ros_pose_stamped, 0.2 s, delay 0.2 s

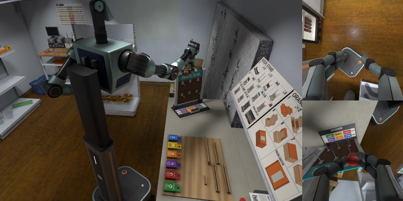R 673 -200 1195, 5 20 -98, -78 62 9, 19, tips 0 -18 145, 12 18 146, -12 18 146. L 53 293 971, -34 14 -93, 82 52 -22, 39, tips 0 29 146, 12 -28 146, -12 -28 147. Base. Camera -612 -881 1878, 65 53 -55, 62 -78 -3
right_pose: {position: {x: 0.6735, y: -0.1997, z: 1.1952}, orientation: {x: -0.426, y: 0.899, z: 0.080, w: 0.064}}
right_gripper: {position: 0.0190}
right_thumb: {thumb_x: 0.0000, thumb_y: -0.0182, thumb_z: 0.1448}
right_index: {index_x: 0.0115, index_y: 0.0179, index_z: 0.1461}
right_middle: {middle_x: -0.0115, middle_y: 0.0180, middle_z: 0.1463}
left_pose: {position: {x: 0.0530, y: 0.2930, z: 0.9711}, orientation: {x: -0.487, y: -0.853, z: 0.022, w: 0.185}}
left_gripper: {position: 0.0395}
left_thumb: {thumb_x: 0.0000, thumb_y: 0.0287, thumb_z: 0.1457}
left_index: {index_x: 0.0115, index_y: -0.0276, index_z: 0.1462}
left_middle: {middle_x: -0.0115, middle_y: -0.0282, middle_z: 0.1468}
base: {forward: 0.0000, left: 0.0000, turn_left: 0.000}

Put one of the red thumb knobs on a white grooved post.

right_pose: {position: {x: 0.6741, y: -0.1197, z: 1.2053}, orientation: {x: -0.493, y: 0.868, z: 0.046, w: 0.026}}
right_gripper: {position: 0.0041}
right_thumb: {thumb_x: 0.0000, thumb_y: -0.0041, thumb_z: 0.1393}
right_index: {index_x: 0.0115, index_y: 0.0056, index_z: 0.1421}
right_middle: {middle_x: -0.0115, middle_y: 0.0057, middle_z: 0.1423}
left_pose: {position: {x: 0.0529, y: 0.2935, z: 0.9709}, orientation: {x: -0.487, y: -0.853, z: 0.023, w: 0.184}}
left_gripper: {position: 0.0396}
left_index: {index_x: 0.0115, index_y: -0.0280, index_z: 0.1462}
left_middle: {middle_x: -0.0115, middle_y: -0.0281, middle_z: 0.1469}
base: {forward: -0.0001, left: 0.0000, turn_left: 0.000}
